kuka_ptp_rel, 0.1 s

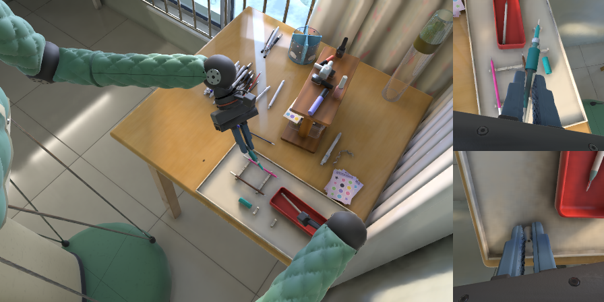R joints 20 24 -35 85 31 -89 72, 724 -219 771, 0 0 -100, 68 74 0, 10. L joints 2 24 -23 111 55 -71 131, 605 76 904, 18 -68 -71, -97 -25 0, 11. Torso joints 934. Base. Camera 417 -333 1682, 15 46 -87, 96 -28 2

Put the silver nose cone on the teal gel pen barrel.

R: GRIP(0.0)
L: GRIP(0.0)
